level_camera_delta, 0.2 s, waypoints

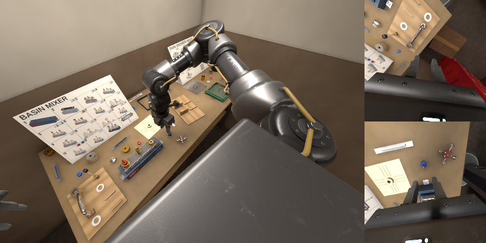R -93 543 373, 0 100 0, 79 0 -61, 35. L -456 411 -2, -1 100 0, -25 0 -97, 31. Base. Camera 644, 0 79 61, 100 0 0

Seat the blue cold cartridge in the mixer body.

R517518518501505500500 L500500500 B500500500
